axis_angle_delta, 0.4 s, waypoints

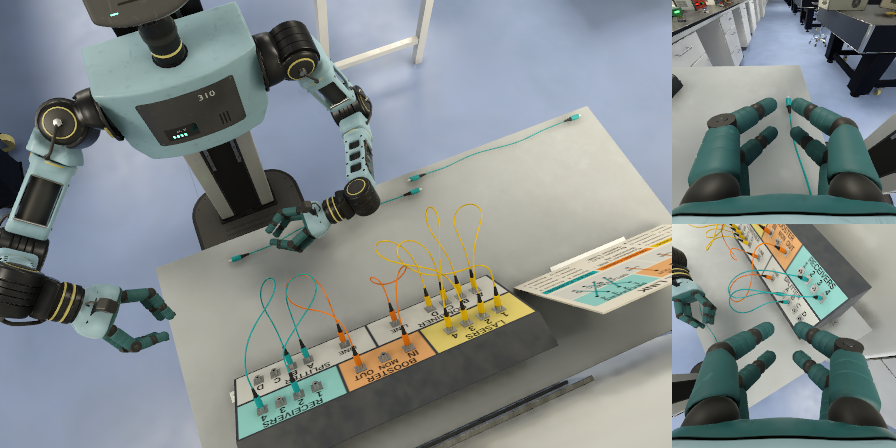R 523 -166 297, 35 61 -71, 87 -50 0, 19, tips 19 -17 131, 19 18 131, -19 18 131, -19 -18 131. L 356 70 82, -6 -94 -33, -100 6 0, 14, tips 19 15 131, 19 -15 131, -19 -15 131, -19 15 131. Base. Camera 783 77 1075, -37 12 -92, 38 93 -3

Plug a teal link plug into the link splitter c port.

right position: -0.3 -0.8 0.0; rotation: 0.75 -0.46 -0.47 0.4; gripper: 1.8; middle: 0.0 0.0 0.0; ring: 0.0 0.0 0.0
left position: -0.2 -0.6 0.1; rotation: 0.86 -0.50 0.02 0.3; gripper: 1.4; thumb: 0.0 0.0 0.0; index: 0.0 0.0 0.0; middle: 0.0 0.0 0.0; ring: 0.0 0.1 0.0
base: -3.6 -7.9 0.0
